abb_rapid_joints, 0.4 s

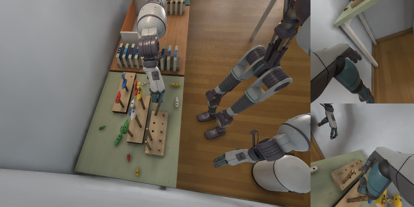R joints 75 45 -79 117 72 -44 -30, 568 16 937, 27 11 -96, -5 99 10, 2, tips 24 41 134, 27 74 136, 8 54 91. L joints -32 13 18 121 30 -41 -13, 250 382 652, 0 0 -100, -100 0 0, 119, tips 21 14 152, 30 -130 154, 6 -130 154. Torso joints 531. Base. Camera 618 406 1627, -6 -46 -89, -96 27 -8
T_ROB_R: MoveAbsJ [74.5,45.2,-79.3,116.5,71.7,-44.2,-30.5], vmax, fine, tool0;
T_ROB_R: g_MoveTo 2.3;
T_ROB_R: Set_thumb [24.1,41.3,133.6];
T_ROB_R: Set_index [26.7,74.0,135.8];
T_ROB_R: Set_middle [8.2,54.0,91.0];
T_ROB_L: MoveAbsJ [-32.1,12.6,18.0,121.1,30.1,-41.1,-12.9], vmax, fine, tool0;
T_ROB_L: g_MoveTo 119.0;
T_ROB_L: Set_thumb [21.4,13.6,151.9];
T_ROB_L: Set_index [29.9,-129.6,153.6];
T_ROB_L: Set_middle [5.8,-130.2,154.5];
Set_torso [530.9];
Set_base [0.0,0.0,0.0];

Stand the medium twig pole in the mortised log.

T_ROB_R: MoveAbsJ [70.5,45.6,-79.1,118.7,65.8,-39.1,-28.8], vmax, fine, tool0;
T_ROB_R: g_MoveTo 20.6;
T_ROB_R: Set_thumb [24.1,29.3,133.6];
T_ROB_R: Set_index [24.7,87.0,134.8];
T_ROB_R: Set_middle [8.2,54.1,92.9];
T_ROB_L: Set_thumb [21.4,13.5,151.9];
T_ROB_L: Set_index [30.0,-129.5,153.6];
T_ROB_L: Set_middle [5.8,-130.1,154.5];
Set_base [-0.1,0.1,0.0];
